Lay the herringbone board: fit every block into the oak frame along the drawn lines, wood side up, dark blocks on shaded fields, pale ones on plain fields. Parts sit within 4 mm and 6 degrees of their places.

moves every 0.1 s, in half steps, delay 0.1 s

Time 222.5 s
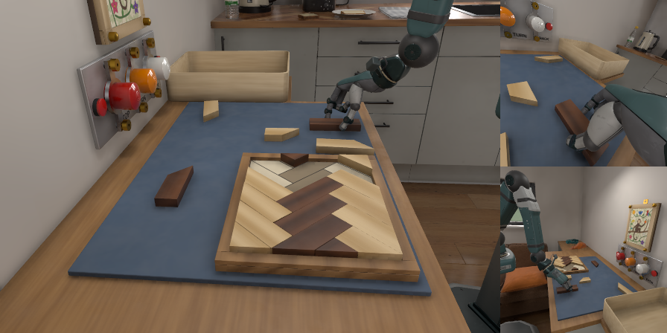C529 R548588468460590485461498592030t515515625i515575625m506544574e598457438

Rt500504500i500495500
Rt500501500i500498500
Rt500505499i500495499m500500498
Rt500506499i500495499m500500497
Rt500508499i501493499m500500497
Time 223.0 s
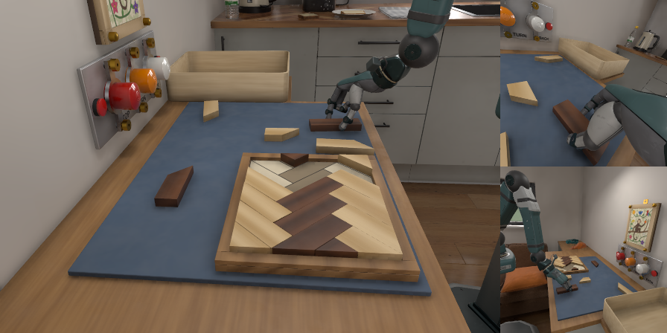C529 R548588468460590485461498592026t515518624i515573625m506544572e598457438

Ri501493499m500500497
Rm500500497
Rm500500497
Rm500500497
Rm500500497
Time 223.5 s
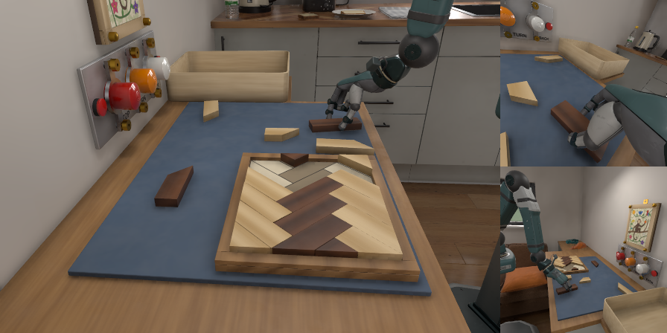C529 R548588468460590485461498592024t515518624i515572625m506544567e598457438

hold
hold
R500496500t501507499i500493499m500501499
R498490500500498498500
R492478494500496498500
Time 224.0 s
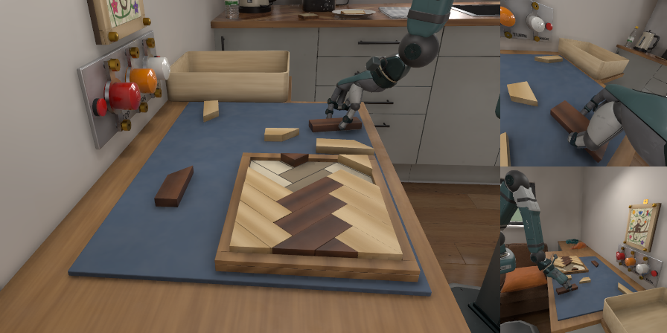C529 R548588468461591485461498592024t515519624i515571625m506545565e599456437

R483464483500494500500
R466454453498486502500
R449452426498480502500
R438462403496474502500
R435474389496470500500
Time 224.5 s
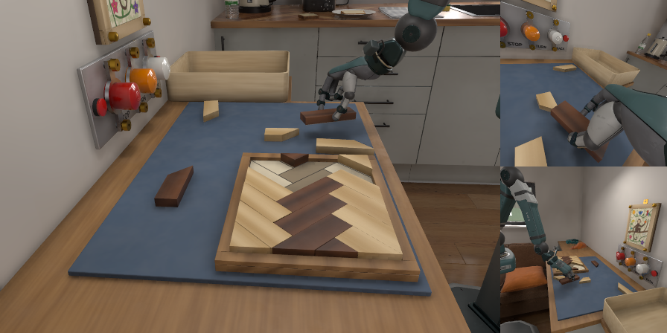C529 R538577453462590478448499586024t515519624i515571625m506545565e604450426

R439484378496468500500
R445488370496468502500
R454492366496468502500
R462496363496468500500
R470504365494470500500
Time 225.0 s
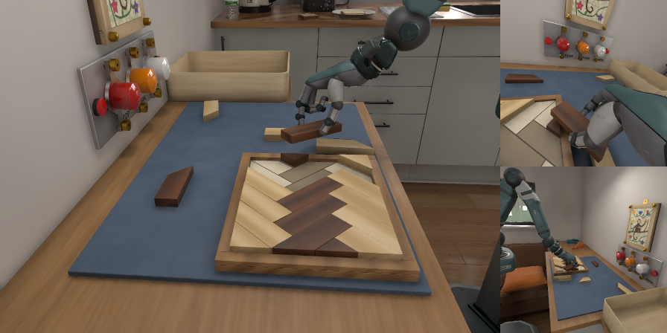C529 R524574417471589465424501565024t515519624i515571625m506545565e602449414

R479512373494472500500
R488520404496480500500
R495524438498488500500
R499516470498494500500
R501506488
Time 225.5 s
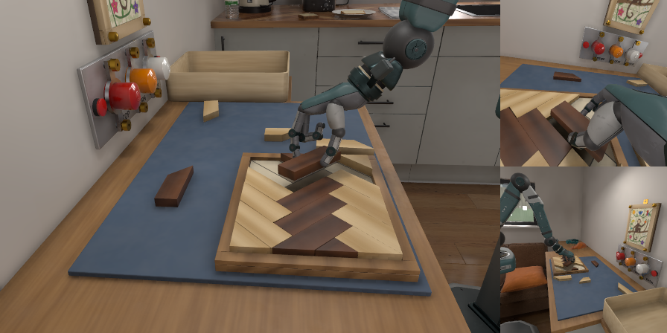C529 R522579400477589460416503555024t515519624i515571625m506545565e596452407

hold
hold
hold
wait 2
R500500500498502504500
R498500500496504508500
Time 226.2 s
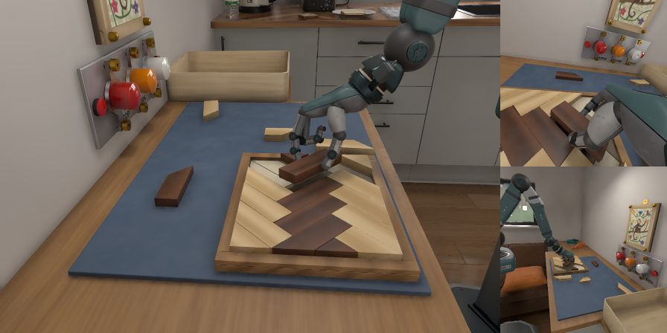C529 R523578399475588459417502555024t515519624i515571625m506545565e595452407

R498502500496504506500
R500504500
R500508500
R500512500
R500514500
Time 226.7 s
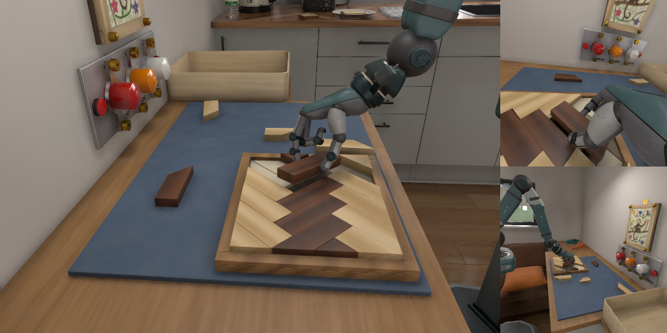C529 R522580399472587458417501556024t515519624i515571625m506545565e593454407

R500512500
R500510500
R500508498
R500506496
R498504492498500498500t499506499i501493499
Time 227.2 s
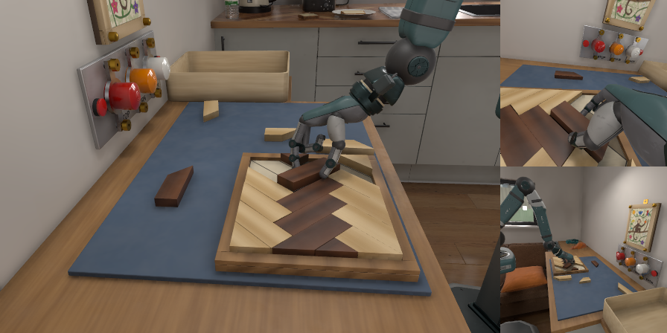C529 R522582399472587458417501556024t515519624i515571625m506545565e590455407

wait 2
R500502500
hold
Rt500504500i501495499
Rt500501500i501498500
Rt500499500i500501500
R500500498t500497500i500503500
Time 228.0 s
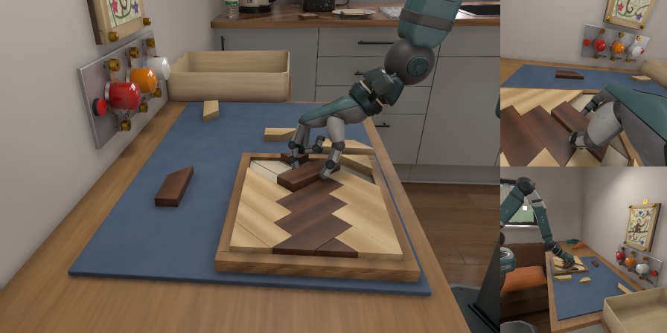C529 R522583398473586458418502557025t515518624i515573625m506545565e590455407

Rt500495500i500505500
Rt500491500i500510500m500499504
Ri500507500m500499507
Rm500499507
Rt500501500m500500505
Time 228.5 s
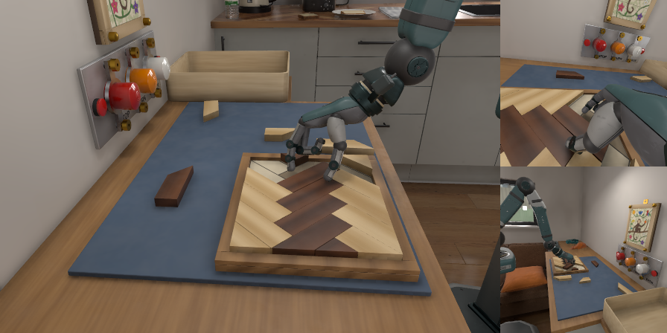C529 R522583398473586458417502556038t515510624i515582625m506543571e590455407

Rt500502500m500500503
hold
hold
R496486506502500500500t500501500i501499500
R491474518506498500500
R476468547514496501500
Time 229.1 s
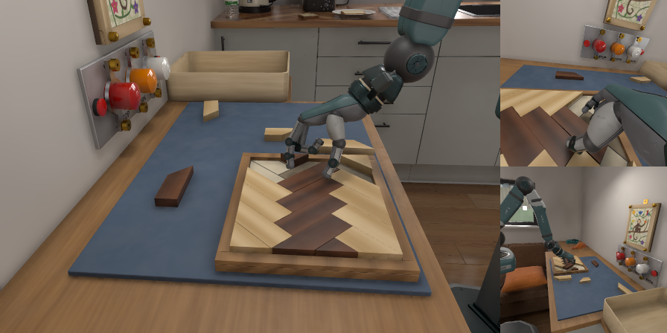C529 R521580400473587459417501556035t515512624i515581625m506543574e593453407

R459472578524494499500
R446476598532490499500
R442482608536488496500
R441490615536486494500
R439496617536484495500
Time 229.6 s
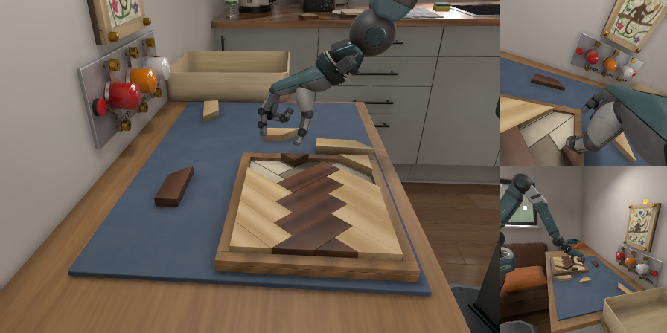C529 R506575429479597485411488544035t515512624i515581625m506543574e592454416

R441502617536482493500
R441504617536482493500
R441504617536480493500
R441506615536480491500
R441510615536478489500
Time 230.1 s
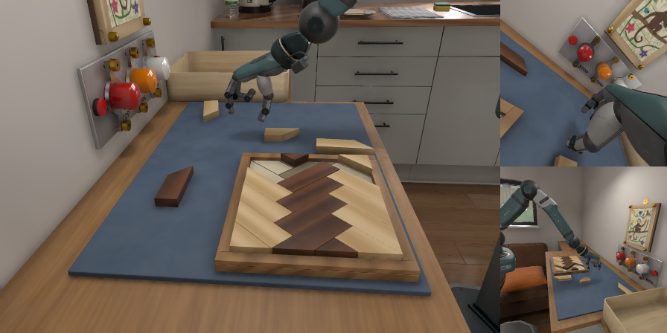C529 R490576460488598515404485523035t515512624i515581625m506543574e583463426

R441512617536478489500
R441514615536478489500
R441516613536476489500
R442520606533476487500
R448524598530478489500
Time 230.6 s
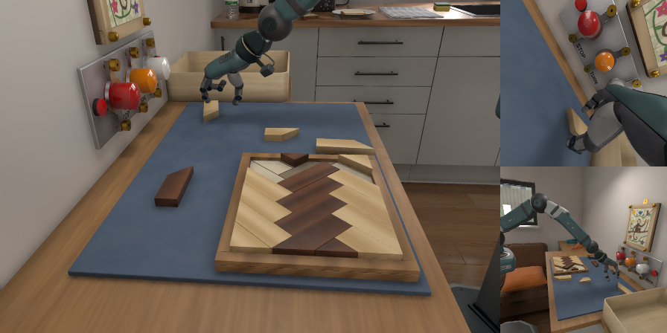C529 R474580490494590542400494498035t515512624i515581625m506543574e573481439

R463526570522484491500
R480524541514490495500
R491516516
hold
hold
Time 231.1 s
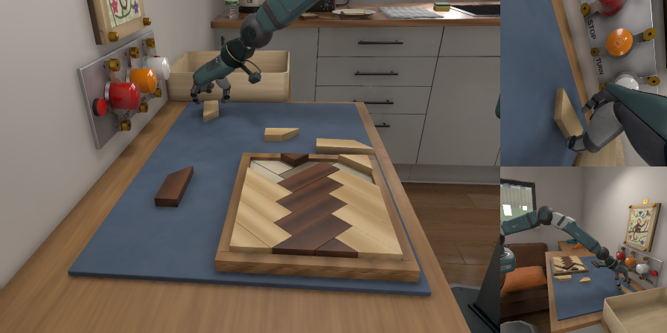C529 R470584499494587549400498491035t515512624i515581625m506543574e569492443

hold
R500500500
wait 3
R500510498t500505500i500495500
R498518498
R498520498i500495500
R500516498t500504500i500495500
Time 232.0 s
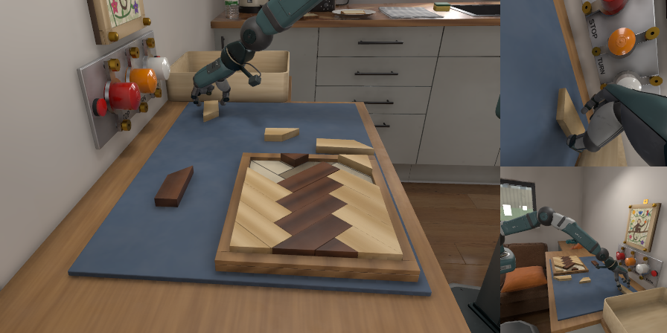C529 R470587498494587549400498491028t515516624i516576625m506543574e568493443

Rt500504500i500495500
R500502500i500495500
Rt500504500i500495500
Rt499500500i500499500
Rt500504499i500496499m500500499
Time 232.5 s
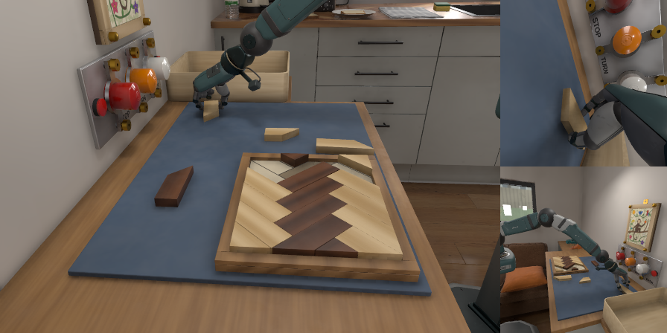C529 R470588498494587549400498491023t515519624i515572626m506543574e568494444

Rt500506499i500494498m500500497
R500496500t501507499i501493499
R500490498498500498500m500500497
R502480494494504498500m500500497
R505472488488510499500i500494499m500500497
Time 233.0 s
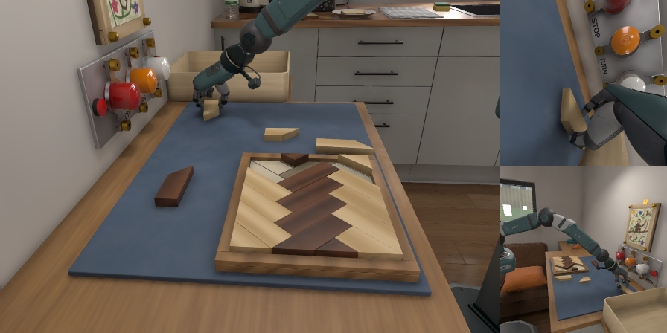C529 R470586498495588548400498492022t515520624i516570626m506544570e568493443

R511464472474520497500t500507499m500500497
R516464455462530494500
R518464447456538492500m500500497
R520468445456542490500
R522474443457546488500
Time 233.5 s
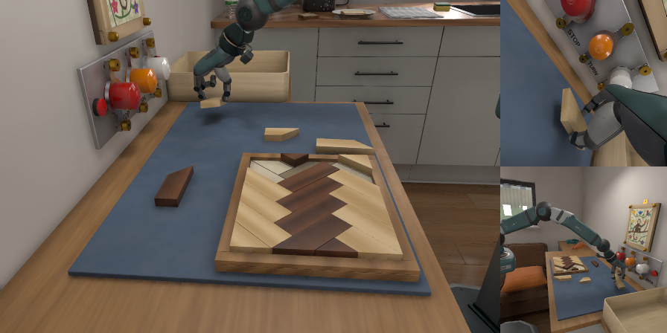C529 R475578485509598516402506520022t515520624i515570625m507544565e571485440

R522478443459548486500
R520484443461548484500
R520488441465550481500
R524492441467552481500
R523494439471552479500
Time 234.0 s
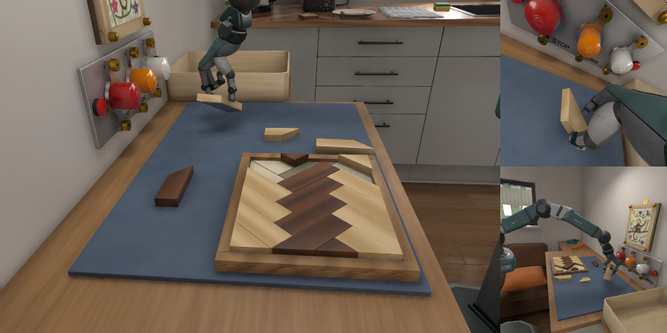C529 R482573466521593471426535558022t515520624i515570625m507544565e571482436

R523496437473552477500
R525500437477554475500
R525500437481554473500
R527500437485554473500
R527502433489556470500
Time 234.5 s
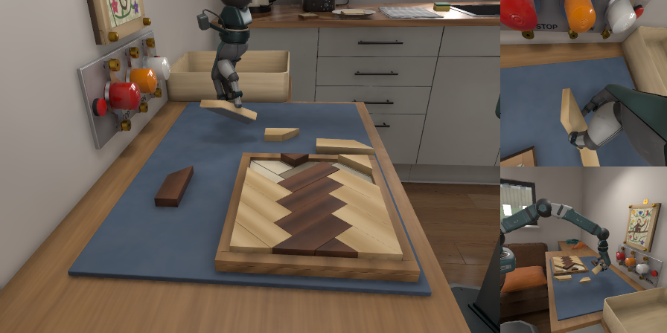C529 R489573448520580444472560575022t515520624i515570625m507544565e569482431

R527500431493556468500
R527500429497554466500
R527502429501552466500
R527504429504550464500
R529504427510550462500
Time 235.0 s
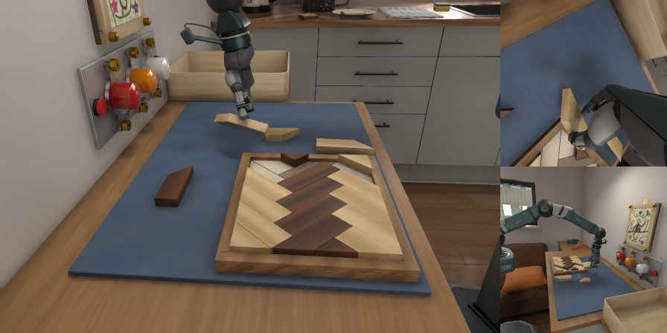C529 R495573430514575436524561576022t515520624i515570625m507544565e566483423

R527504425516548461500
R527506425520546463500
R525510425524542463500
R523512431527536465500
R518518451521526475500
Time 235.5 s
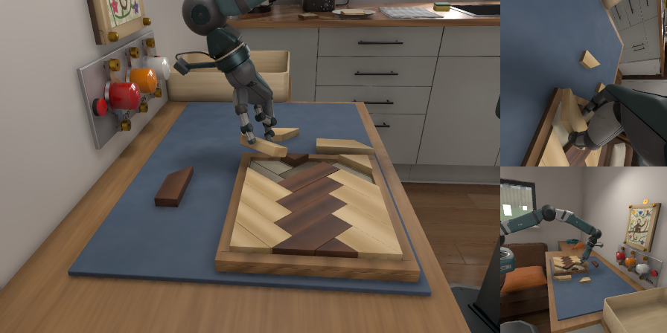C529 R503576409516584448572527564022t515520624i515570625m507544565e561490412

R511518472513514485500
R506512490506506494500
hold
R500500502
hold
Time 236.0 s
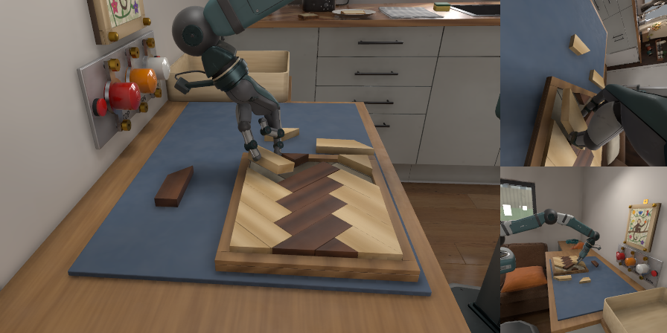C529 R504578407517585450575521562022t515520624i515570625m507544565e559494410

hold
hold
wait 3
R504500502498498506500
R506502504498498510500
R506508504498498508500
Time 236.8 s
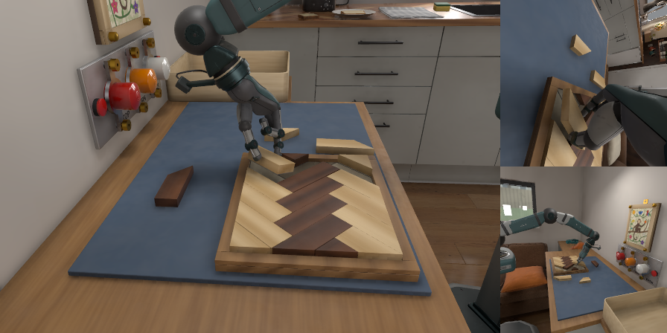C529 R505578407515585450574524563022t515520624i515570625m507544565e560491410

R502516500
R500518498
R500514500
R500510500
R500510500
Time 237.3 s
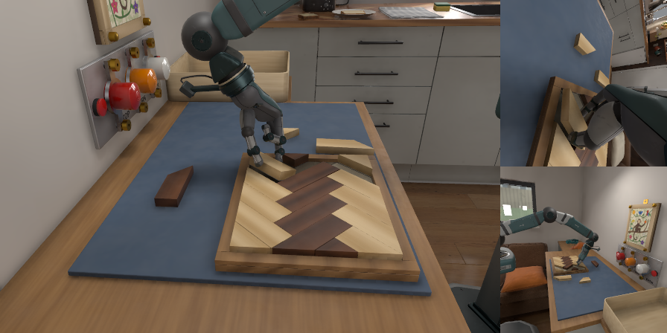C529 R505582407514585450573525563022t515520624i515570625m507544565e560491410

R500510500
R500510500
hold
hold
hold
